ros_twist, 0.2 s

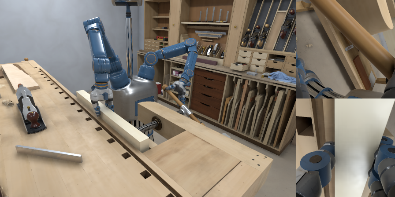R 427 -466 955, 0 -7 -100, -2 100 -7, 37, tips 0 -19 122, 12 40 126, -16 40 126. L 445 34 910, 27 -85 -46, -38 -53 76, 115, tips 0 75 113, 15 -71 117, -15 -71 117. Camera 1182 -802 1360, -71 59 -39, 63 77 1

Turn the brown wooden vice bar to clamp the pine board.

right_twist: {linear: {x: 0.000, y: 0.000, z: 0.000}, angular: {x: 0.00, y: 0.00, z: 0.00}}
right_gripper: {position: 0.022}
right_thumb: {thumb_x: 0.000, thumb_y: 0.000, thumb_z: 0.000}
right_index: {index_x: 0.000, index_y: 0.000, index_z: 0.000}
right_middle: {middle_x: 0.000, middle_y: 0.000, middle_z: 0.000}
left_twist: {linear: {x: -0.009, y: 0.001, z: -0.016}, angular: {x: 0.00, y: 0.00, z: 0.00}}
left_gripper: {position: 0.109}
left_thumb: {thumb_x: 0.000, thumb_y: 0.000, thumb_z: 0.000}
left_index: {index_x: 0.000, index_y: 0.000, index_z: 0.000}
left_middle: {middle_x: 0.000, middle_y: 0.000, middle_z: 0.000}
